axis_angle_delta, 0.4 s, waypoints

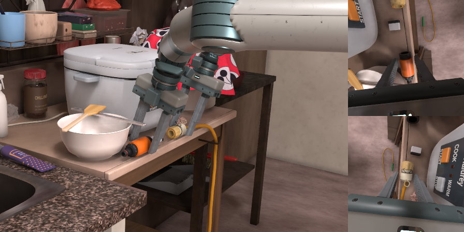R 794 -90 24, 23 23 -95, 97 -6 22, 47. L 799 95 27, 31 0 -95, -95 0 -31, 51. Camera 112 1138 457, 48 -83 -27, -86 -51 5

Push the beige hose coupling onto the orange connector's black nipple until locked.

right position: 0.1 0.1 -0.4; rotation: 0.27 -0.93 -0.24 0.2
left position: 0.1 0.0 -0.4; rotation: 0.10 -0.98 -0.18 0.2
